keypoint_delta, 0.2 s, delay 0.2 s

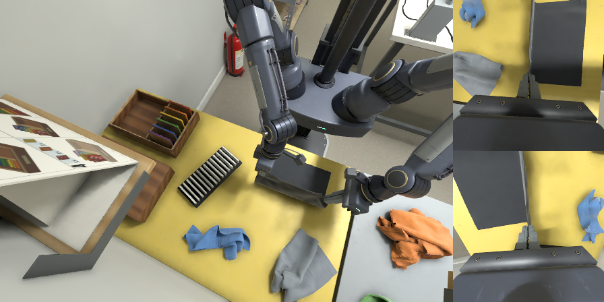R 98 703 242, -9 98 -19, -42 -21 -88, 2. L 304 704 145, -46 89 1, 42 21 88, 2. Base. Camera 801, -4 91 42, 100 4 0

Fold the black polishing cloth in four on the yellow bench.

R519505539488496478493495487 L519505538490496481494495489 B500500500
